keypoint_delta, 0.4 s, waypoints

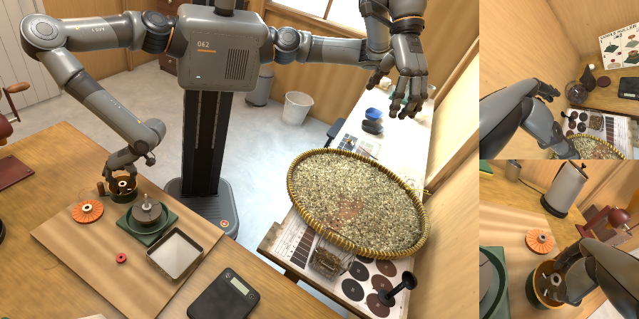R -276 742 648, 0 100 0, -98 0 -19, 33, tips 17 23 123, 26 71 125, 6 73 125, -13 40 66. L 382 276 577, 0 100 0, -19 0 98, 96, tips 17 13 122, 29 -106 123, 6 -107 125, -18 -107 121. Base. Camera 1557, 11 66 74, 99 -16 0

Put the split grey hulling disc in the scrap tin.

R566405435505500500494500498t500497500i500503500m500502500r500500500 L500500501 B500500500
